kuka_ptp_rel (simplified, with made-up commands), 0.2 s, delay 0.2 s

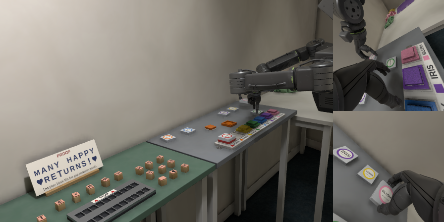R joints 100 51 -122 90 62 -40 59, 617 -287 60, 0 0 -100, 100 -2 0, 48, tips 12 8 105, 19 69 105, 5 69 105, -9 35 48, -18 35 43. L joints 82 9 -97 90 63 -49 32, 482 -144 59, 0 0 -100, -51 86 0, 68, tips 13 1 105, 20 -79 106, 5 -79 106, -8 -34 55, -18 -33 50. Torso joints 711. Base. Camera -230 1364 555, 64 -71 -29, -75 -66 -5

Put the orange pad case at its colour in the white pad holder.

R: PTP_REL {A1 -0.04, A2 5.15, A3 -0.17, A4 11.08, A5 -5.87, A6 -5.29, A7 5.37}
R: GRIP(33.5)
L: PTP_REL {A1 -0.43, A2 2.64, A3 0.61, A4 1.94, A5 -3.70, A6 -3.53, A7 7.28}
L: GRIP(67.3)
